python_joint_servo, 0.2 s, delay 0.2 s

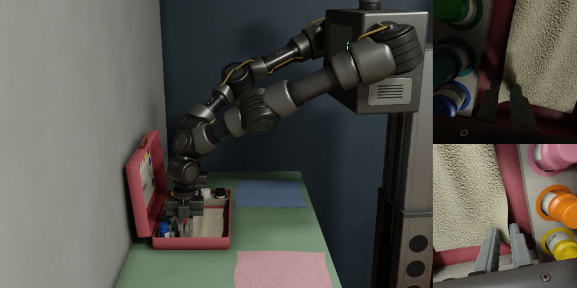R joints 70 -3 -124 39 -53 11 57, 590 -112 24, 0 0 -100, 100 -10 0, 15. L joints 67 -12 -136 19 -51 27 46, 610 99 25, 0 0 -100, -100 9 0, 16. Torso joints 939. Camera 575 1427 723, -5 -95 -30, -100 6 -2
right.servo_j([1.223, -0.051, -2.166, 0.678, -0.926, 0.188, 0.995])
right.gripper.move(0.015)
left.servo_j([1.166, -0.217, -2.382, 0.334, -0.889, 0.464, 0.798])
left.gripper.move(0.016)
torso.move(0.939)

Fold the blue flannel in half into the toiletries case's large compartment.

right.servo_j([1.266, -0.028, -2.139, 0.736, -0.958, 0.175, 1.005])
left.servo_j([1.221, -0.180, -2.270, 0.418, -0.957, 0.380, 0.756])
